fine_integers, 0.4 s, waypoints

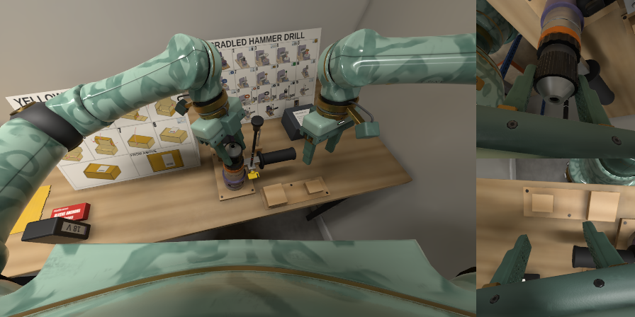R 346 -206 191, -21 -11 -97, -47 88 0, 65. L 347 6 196, -23 -30 -93, 80 -60 0, 47. Base. Camera 115 -1 554, 51 -1 -86, -1 -100 0
34588,-20580,19072,7060,-28262,817,6469,34661,635,19580,26163,13075,-5154,4677,0,0,0

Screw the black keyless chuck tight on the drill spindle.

34607,-20585,19067,7059,-28260,817,6469,34721,630,19540,26163,13239,-5100,6176,1,10,-1
